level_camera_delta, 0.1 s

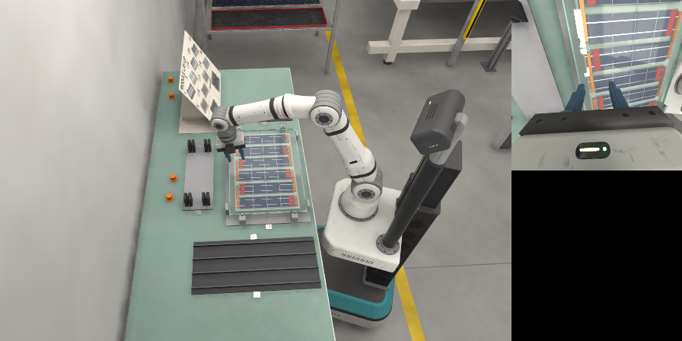R -79 1210 998, 20 98 1, 98 -20 5, 44. Base. Camera 1322, 0 79 61, 100 0 0

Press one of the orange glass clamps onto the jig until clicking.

R497501500500497500485 B500500500
